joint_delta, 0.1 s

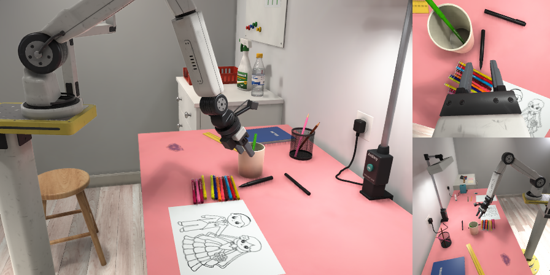R joints -14 50 112 143 20 8, 584 155 118, 48 33 -81, 68 -73 11, 32. Camera 529 -781 502, -6 94 -35, 100 6 1

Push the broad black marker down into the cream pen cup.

R500545474540509535500
